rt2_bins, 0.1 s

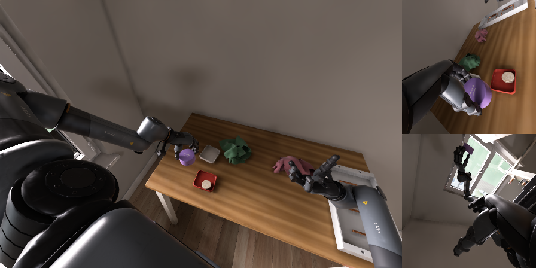R 510 -117 325, 0 36 93, -54 78 -30, 96, tips 17 -11 122, 29 105 124, 6 105 125, -13 40 66. L 444 308 153, 5 -4 -100, -82 57 -6, 64, tips 16 1 124, 27 -80 125, 6 -78 125, -15 -74 121. Camera 119 41 720, 59 35 -73, 52 -86 0

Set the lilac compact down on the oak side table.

0 128 128 128 128 128 128 0 128 128 128 128 128 128 128 128 128 128 128 128 124 133 123 129 130 133 126 128 128 128 128 128 128 128 128 128 128 128 128
